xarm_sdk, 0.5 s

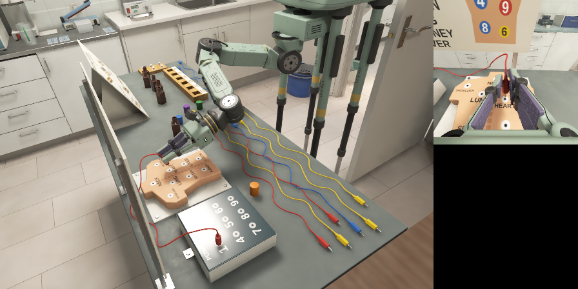R 906 280 93, 94 0 -34, 0 -100 2, 13. Base. Camera 1055 929 611, -35 -72 -60, -87 48 -7
arm.set_servo_cartesian([906.3, 280.2, 92.8, 175.8, -70.2, 4.2])
arm.set_gripper_position(91)
base.move(0.0, 0.0, 0.0)

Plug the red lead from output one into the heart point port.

arm.set_servo_cartesian([907.7, 280.1, 87.5, 175.9, -69.9, 4.1])
arm.set_gripper_position(73)
